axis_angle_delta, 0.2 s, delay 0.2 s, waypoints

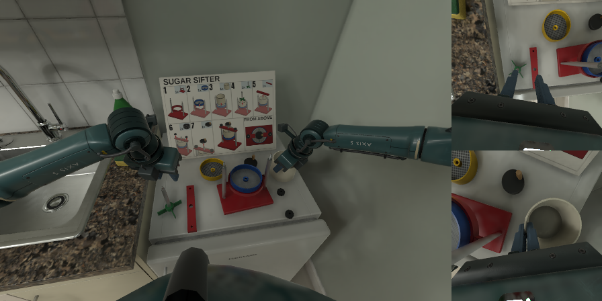R 536 -263 912, 29 21 -93, 59 -81 0, 5. L 464 95 1022, 28 -9 -95, -29 -96 0, 36. Base. Head -8 43. Camera 111 -12 1424, 72 -11 -68, -15 -99 0

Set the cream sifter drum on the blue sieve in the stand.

right position: 0.0 0.0 1.0; rotation: -0.01 0.34 0.94 0.8; gripper: 0.0
left position: 0.0 0.0 0.0; rotation: 0.16 -0.99 -0.01 0.5
base: 0.1 -0.1 0.0
head: -0.5 -0.2
